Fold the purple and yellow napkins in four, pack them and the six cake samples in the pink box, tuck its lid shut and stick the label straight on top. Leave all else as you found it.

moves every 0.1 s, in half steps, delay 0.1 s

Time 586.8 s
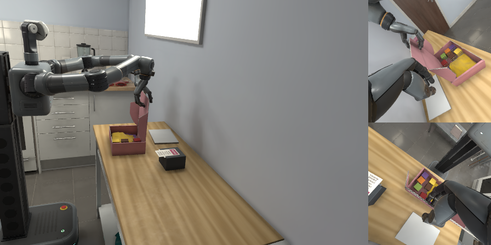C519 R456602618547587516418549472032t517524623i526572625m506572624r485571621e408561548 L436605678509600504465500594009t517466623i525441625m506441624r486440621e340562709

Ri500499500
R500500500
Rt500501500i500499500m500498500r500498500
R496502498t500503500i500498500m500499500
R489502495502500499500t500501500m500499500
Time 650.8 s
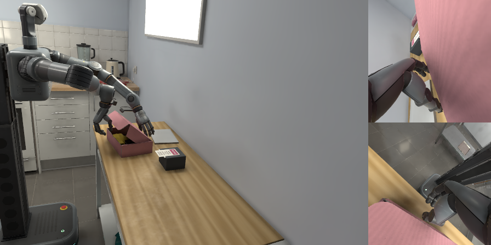C519 R405642594538590522423544454024t517527623i525567624m506568624r486567621e400554517 L454654640523595520440497580087t517505624i528402625m506402625r483402621e359570683

R528528517
R527524516
R527522516
R523522513t499499500 Li500499500
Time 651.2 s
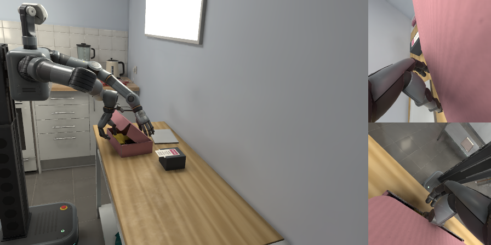C519 R410648597539589523423545455024t517527623i525567624m506568624r486567621e402557522 L454654640523595520440497580087t517505624i528402625m506402625r483402621e359570683

R518522512
R512522507
R505522504
R503520501
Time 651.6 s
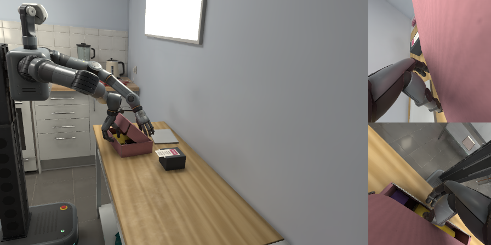C519 R414653599539589523423545455025t516527623i525567624m506568624r486567621e403560525 L454654640523595520440497580087t517505624i528401625m506402625r483402621e359570683

R500516500
R500512500t501500500
R500508500 Li500501500
R500504500
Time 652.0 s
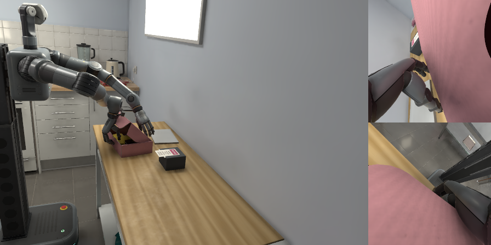C519 R415657600539589523423545455025t516526623i525567624m506568624r486567621e404562526 L454654640523595520440497580087t517505624i528401625m506402625r483402621e359570683

hold
hold
R496504498t500499500i500501500m500501500r500501500
R493506497t500497500i500503500m500503500r500503500
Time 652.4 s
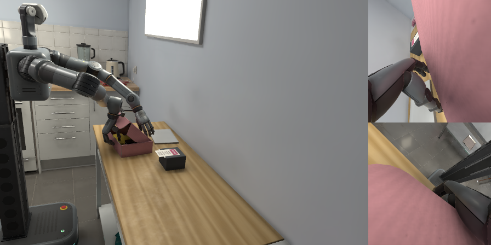C519 R415658600539589523423545455025t517526623i525567624m506568624r486567621e404563526 L454654640523595520440497580087t517505624i528402625m506402625r483402621e359570683

R492506496
R492506496
R495506496
R499506498
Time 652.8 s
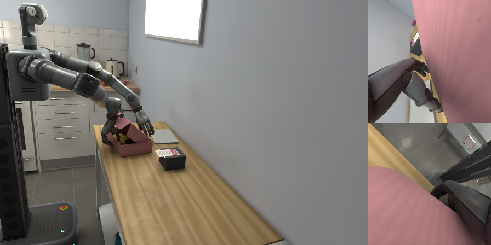C519 R413659599539589523423545455030t517524623i526570624m506570624r485570621e403563526 L454654640523595520440497580087t517505624i528402625m506402625r483402621e359570683

R500506500 Li500499500
R500504500
R501502502
R504502502
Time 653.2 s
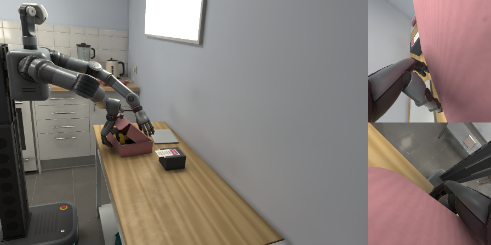C519 R413660599539589523423545455031t517523623i526570624m506570624r485570621e403564526 L454654640523595520440497580087t517505624i528402625m506402625r483402621e359570683

R504502502
R505502504
R505502504 Li500501500
R507500503
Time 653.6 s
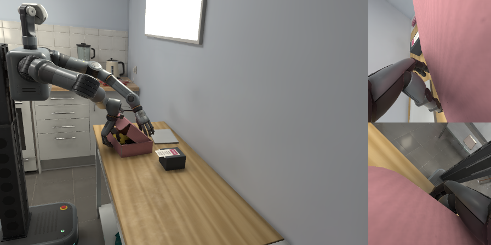C519 R414660599539589523423546455031t517523623i526570624m506570624r485570621e403564526 L454654640523595520440497580087t517505624i528401625m506402625r483402621e359570683

hold
hold
hold
R501502502
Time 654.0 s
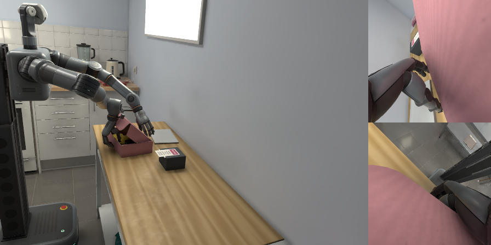C519 R415660599539589523424546455031t517523623i526570624m506570624r485570621e404564526 L454654640523595520440497580087t517505624i528402625m506402625r483402621e359570683

R504502502t499501500
R505500504
R506500506
R506500506t500500501
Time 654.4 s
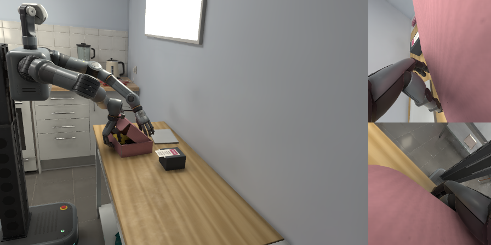C519 R415660600539589523424546455030t516524623i526570624m506570624r485570621e404564527 L454654640523595520440497580087t517505624i528402625m506402625r483402621e359570683

R505500504 Li500499500
R503498501
R500494500
R500492500
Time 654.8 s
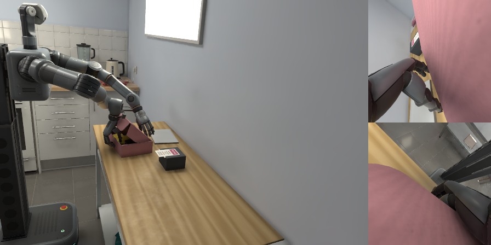C519 R416660600539589523424546455030t516524624i526570624m506571624r485570621e404564527 L454654640523595520440497580087t517505624i528402625m506402625r483402621e359570683

R500492500
R499494498t501500499
hold
Li500501500
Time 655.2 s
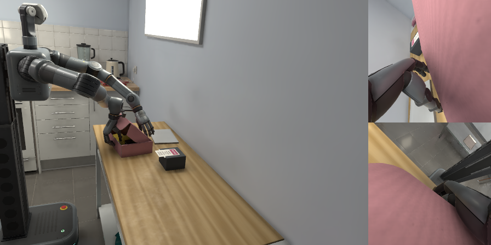C519 R416658600539589523423546455030t517524624i526570624m506571624r485570621e404563527 L454654640523595520440497580087t517505624i528401625m506402625r483402621e359570683

Rt500499500
hold
R495502496
R491502494
R490502492
R489502491
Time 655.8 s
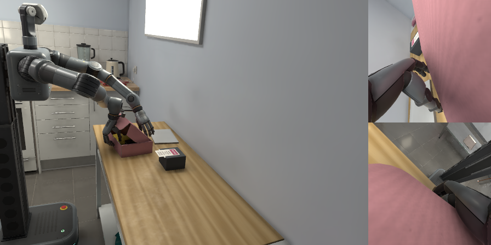C519 R415659600539589523423545455031t517523624i526570624m506571624r485570621e404563526 L454654640523595520440497580087t517505624i528402625m506402625r483402621e359570683

R489502491
R488502493
R492504496
R497506499 Li500499500
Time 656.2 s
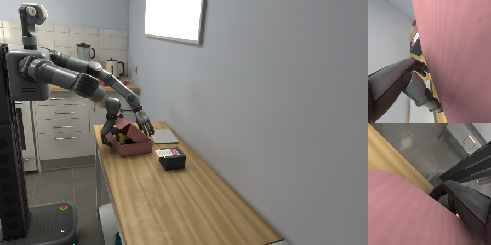C519 R413659598539589523423545455031t517523624i526570624m506571624r485570621e403563525 L454654640523595520440497580087t517505624i528402625m506402625r483402621e359570683

R500506500
R500504500
hold
R500502500
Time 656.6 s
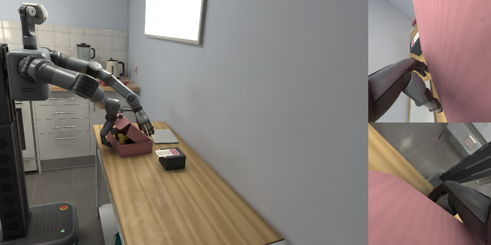C519 R412660598539589523423545455031t517523624i526570624m506571624r485570621e403564525 L454654640523595520440497580087t517505624i528401625m506402625r483402621e359570683

R501502502 Li500501500
R504502502
R504500502
R505500504
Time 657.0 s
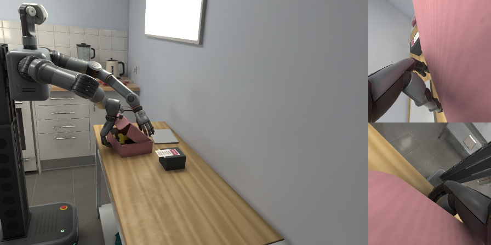C519 R413660598539589523423546455031t517523624i526570624m506571624r485570621e403564525 L454654640523595520440497580087t517505624i528402625m506402625r483402621e359570683

R507500503
R507500503
R505500504
R504500502t499501500
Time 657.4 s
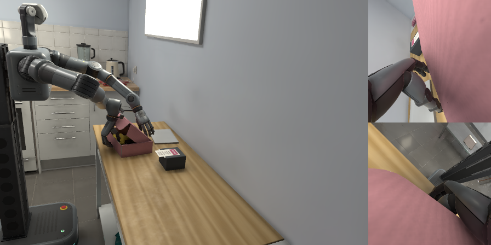C519 R414660599539589523423546455031t517523624i526570624m506571624r485570621e403564525 L454654640523595520440497580087t517505624i528402625m506402625r483402621e359570683

hold
hold
Li500499500
R501502502
hold
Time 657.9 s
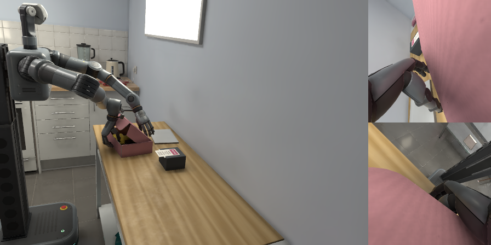C519 R414660599539589523423546455030t516524624i526570624m506571624r485570621e403564526 L454654640523595520440497580087t517505624i528402625m506402625r483402621e359570683

Rt501500500
R500500500t501499500
R501496497
R501492497
R502492496 Li500501500
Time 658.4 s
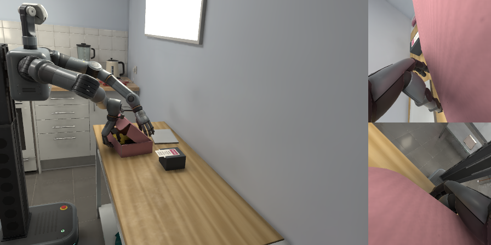C519 R414660599539589523423546455031t517524624i526570624m506571624r485570621e403564526 L454654640523595520440497580087t517505624i528401625m506402625r483402621e359570683

R503492493
R506494484
R512496471e494484480
R514498464e493482478
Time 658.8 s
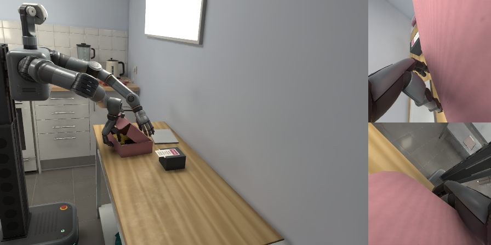C519 R415658597539589523423546455031t517523624i526570624m506571624r485570621e403563524 L454654640523595520440497580087t517505624i528402625m506402625r483402621e359570683

R514498464
R514500464
R517500465
R517502465
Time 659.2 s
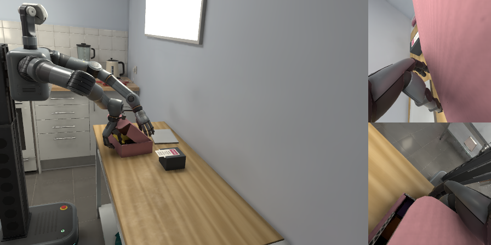C519 R419658589539589523423545455031t517523624i526570624m506571624r485570621e401559519 L454654640523595520440497580087t517505624i528402625m506402625r483402621e359570683

R517502467
R510504479
R503504491
R501506494
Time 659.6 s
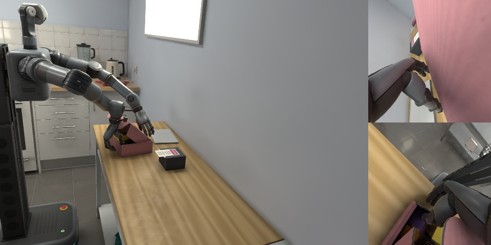C519 R422659583539589523423545455031t517523624i526570624m506571624r485570621e399558515 L454654640523595520440497580086t517505624i528402625m506402625r483402621e359570683

R499506496 Li500499501
R501506497
hold
R500502500 Li500501500
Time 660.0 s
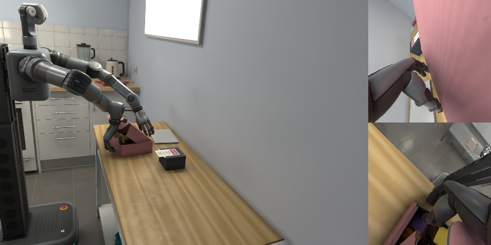C519 R422660582539589523423545455031t517523624i526570624m506571624r485570621e398559514 L454654640523595520440497580088t517505624i528400625m506402625r483402621e359570683

R501502502
R502504503 Li500501499
R505502504
R505500504
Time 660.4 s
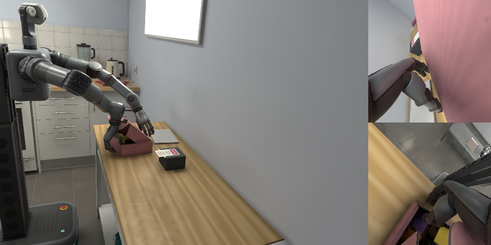C519 R422660582539589523423546455031t517523624i526570624m506571624r485570621e399559515 L454654640523595520440497580087t517505624i528402625m506402625r483402621e359570683

R505500504
R505502504t499501500
R505502504
R505500504
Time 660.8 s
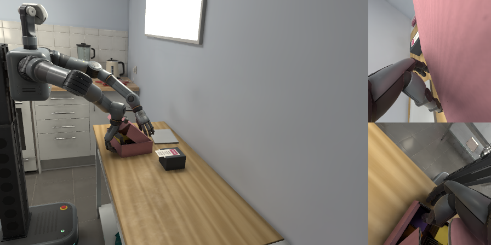C519 R423660583539589523423546455031t517523624i526570624m506571624r485570621e399559515 L454654640523595520440497580086t517505624i528403625m506402625r483402621e359570683

R505500504
R505502504
R505502504
R505500504t500499500 Li500498500
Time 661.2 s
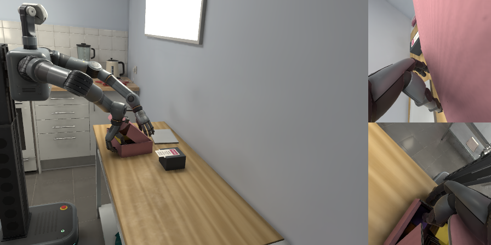C519 R424660583539589523423546455030t516524623i526570624m506571624r485570621e399560516 L454654640523595520440497580086t517505624i528403625m506402625r483402621e359570683

R505500504
Rt501499500
hold
Li500500499
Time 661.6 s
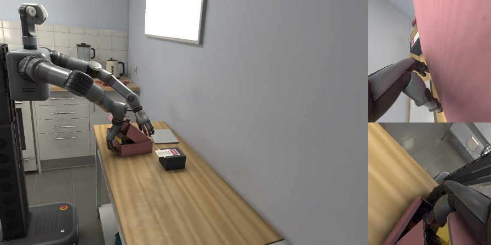C519 R425660584539589523423546455031t516523623i526570624m506571624r485570621e400560517 L454654640523595520440497580087t517505624i528401625m506402625r483402621e359570683

hold
hold
R501492502
R500482500 Li500499500
R493472500
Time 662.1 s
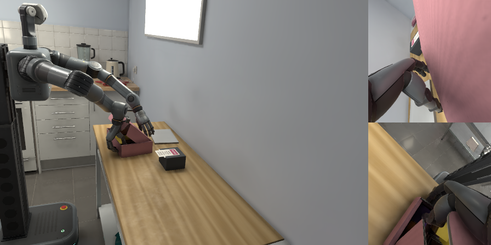C519 R425660584539589523423546455031t517523623i526570624m506571624r485570621e400559517 L454654640523595520440497580087t517505624i528402624m506402625r483402621e359570683

R486466500
R473462499
R458462499r500501500
R447460499
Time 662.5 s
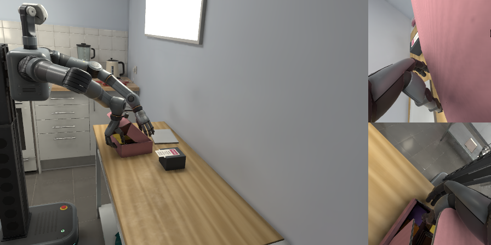C519 R422653584539589523423546455031t517523623i526570624m506571624r485570621e398556514 L454654640523595520440497580087t517505624i528402624m506402625r483402621e359570683

R440458499499500503500t500499500i500501500m500501500 Li500500501
R445450503498500504500
R452442508496500505500t500498500i500502500r500501500e496470498
R465436516496500508500m500501500e502470506
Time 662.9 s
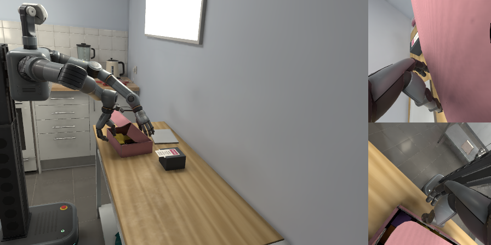C519 R410643584538590523423544454032t517523623i526571624m506571624r485571621e396551510 L454654640523595520440497580087t517505624i528401625m506402625r483402621e359570683

R478434524495500511500t500498500m500502500r500502500e509472521
R493434536493500512500i500501500 Li500501500
R507438543493500512500i500501500r500502500
R526454550494500509500t500499500
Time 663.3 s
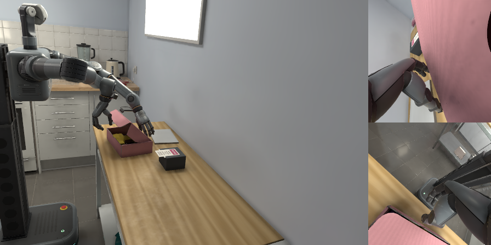C519 R405629589532593519420537453036t517521623i526572624m506573624r485573621e397545513 L454654640523595520440497580087t517505624i528401625m506402625r483402621e359570683

R543468553496500508500t500499500i500501500m500501500 Li500501500
R547480548497500507500
R545490542496500505500t500499500i500501500
R538494535498500504500
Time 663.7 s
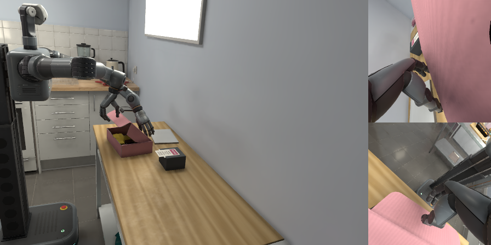C519 R412621600526595516418530451037t517520623i526574624m506574624r485574621e403545525 L454654640523595520440497580087t517505624i528402625m506402625r483402621e359570683

R532494529499500503500
R523494521498500501500
R517496515498500501500
R508498509 Li500500499
